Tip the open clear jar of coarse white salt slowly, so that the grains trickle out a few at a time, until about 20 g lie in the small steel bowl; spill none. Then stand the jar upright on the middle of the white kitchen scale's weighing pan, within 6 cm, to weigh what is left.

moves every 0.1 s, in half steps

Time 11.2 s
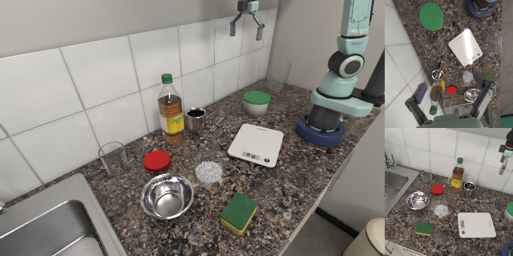C535 R541537428500600500566500425092e608487420

hold
R495506494500504500500
R490514483500512500500
R481526468500524500500
R471536453500536500460
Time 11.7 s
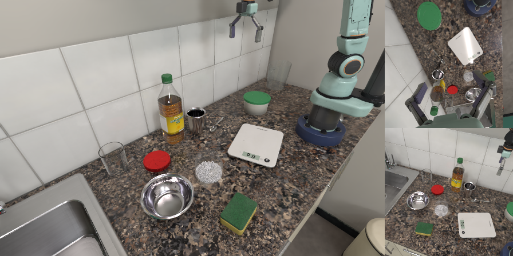C535 R540539426500600500562500422092e607487420

R464546441500544500460
R459550436500548500460
R459552434500550500469
R459552434500550500500
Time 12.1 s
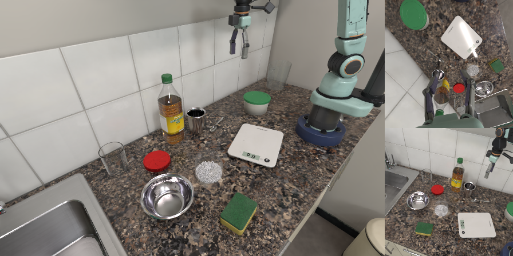C535 R534546417500600500541500409050e601489418

R459554434500550500500
R459554434500550500500
R459554434500550502500
R459552434500550502500
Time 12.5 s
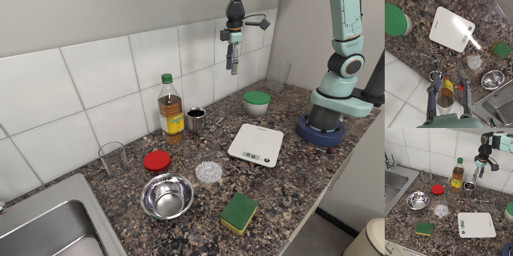C535 R527555407500600500515500401039e593492416

R459552434500550502500
R457552432498550500500
R457554434498550500500
R459554434498550500500
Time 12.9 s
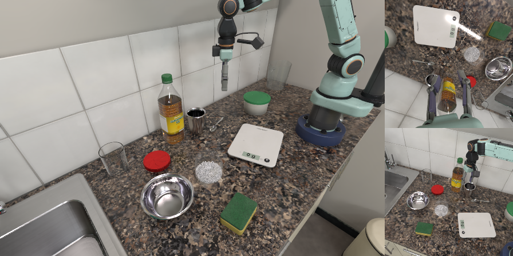C535 R521563396500600500488500401039e584497413

R459554434500550500500
R459552432500550500500
R459552432500550500500
R459552434500550502500
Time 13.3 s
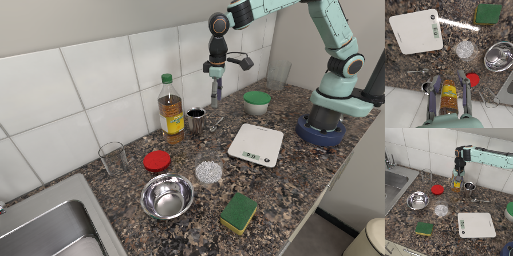C535 R514571386501600500461500408039e575505407

R459554434500550502500
R459554434500550502500
R459554434500550500500
R459554434500550500500
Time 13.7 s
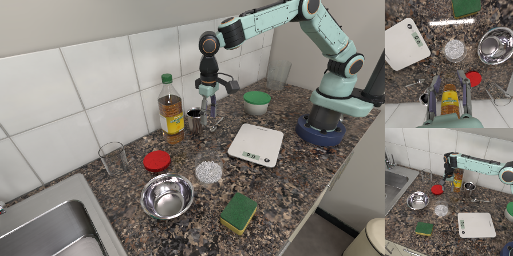C535 R508579375500600500438500422039e568515399

R457554434500550500500
R457554434500550500500
R462546442498544502500
R473536455498534502500
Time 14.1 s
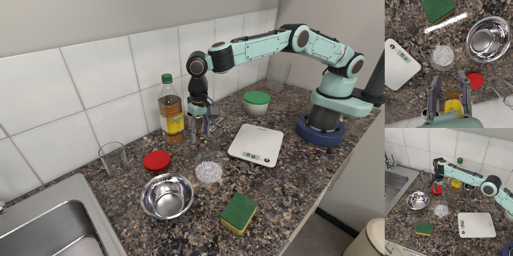C535 R501588365501600500419501442039e562533389

R483522470500520502500
hold
hold
hold
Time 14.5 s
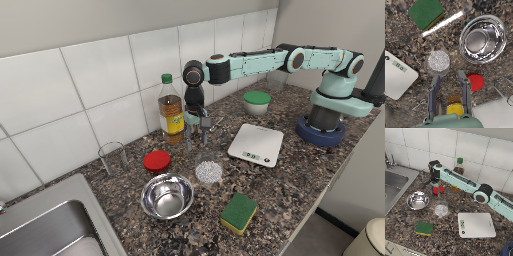C535 R499591361500600500414500449039e561542386

hold
hold
R500512502
R500526502
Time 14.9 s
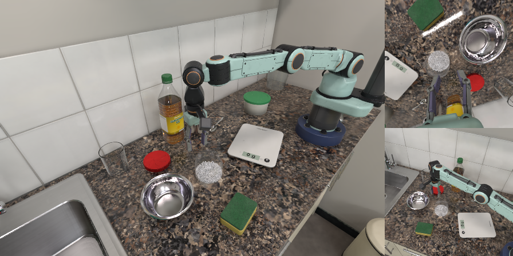C535 R499591361500600500414500449039e561542386

R500548504
R500564504
R500576504
R500578504
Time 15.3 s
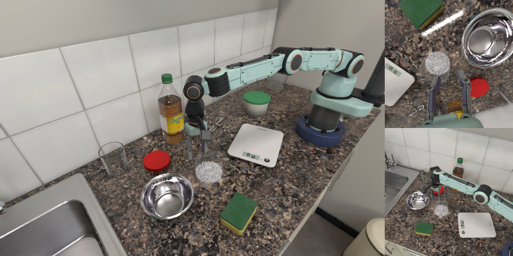C535 R499601362500600500414500449039e560544386

R500572502
R500560502
R500544500
R500530500
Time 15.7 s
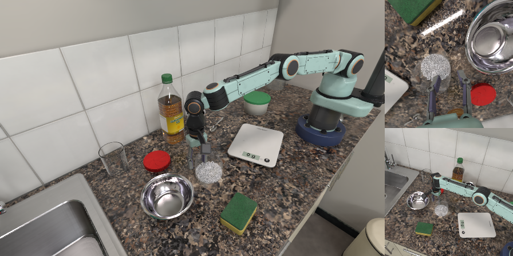C535 R499610362500600500414500449039e559548387

hold
hold
hold
R500500500500500500462
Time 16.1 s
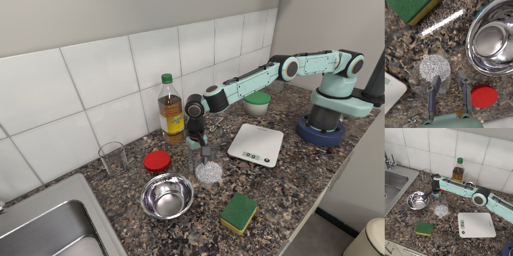C535 R499612362500600500414500449039e559549387

hold
R500500500
hold
hold
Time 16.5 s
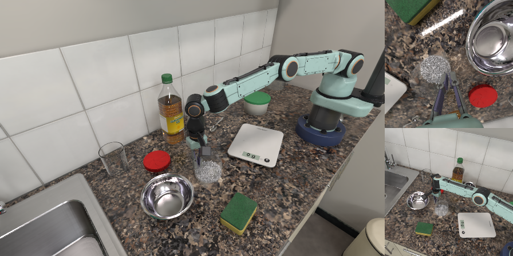C535 R499612362500600500414500449004e559549387

hold
hold
hold
hold
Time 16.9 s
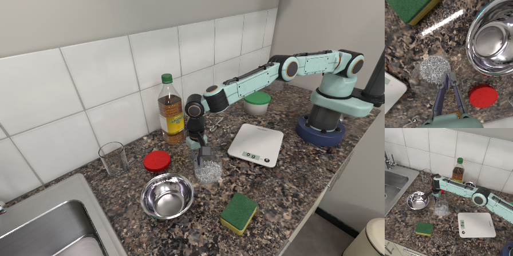C535 R499612362500600500414500449004e559549387

hold
R500486500
R500470500498502500500
R500446500491506507500
R498432500483512514500
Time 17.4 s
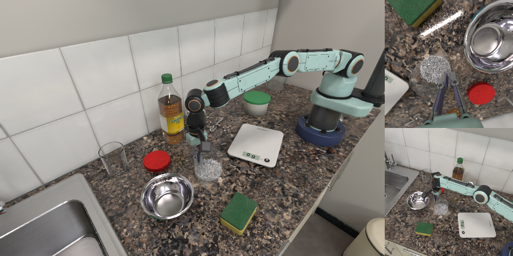C535 R499607362498600498413498450004e559546388

R498422500476516523500
R498420496473520527500
R493420491471520529500
R484424486469520531500
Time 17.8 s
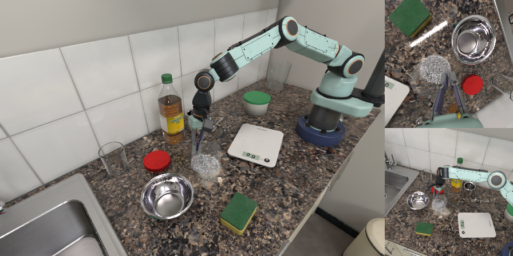C535 R498595361483597484410478462004e559529400

R474432479469520531500e505460570
R463442474467522532500
R454456466467522532500
R448468461467522532500
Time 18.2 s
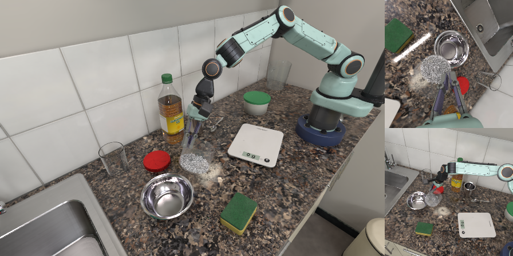C535 R492587357464589471412457478004e560524410

R443484458467522530500
R441494456467522530500
R439500458467522530500
R441504458467522532500
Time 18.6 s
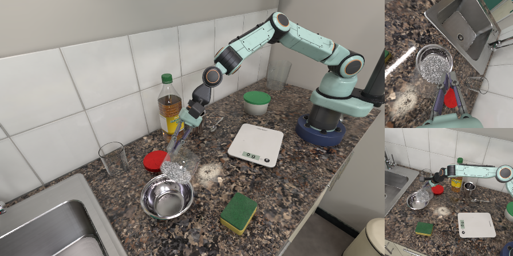C535 R483585350447576462419441497004e558528412

R441508458469522531500
R441510456469522531500
R441510456467522532500
R441508458469522531500
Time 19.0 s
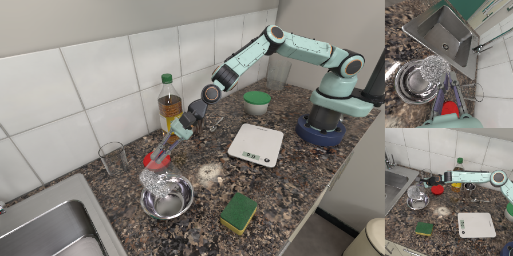C535 R474587344430558458431430517004e555535409

R452508467474518525500
R467506475482512518500
R481504488489506511500
hold
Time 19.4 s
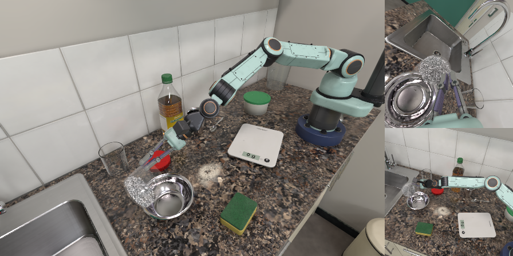C535 R468588340422546457440426529004e554543405

hold
hold
hold
hold
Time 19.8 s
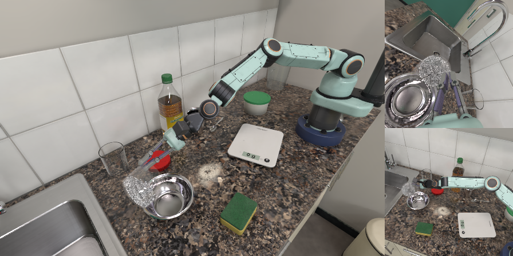C535 R468588340422546457440425529004e554543405

hold
hold
hold
hold
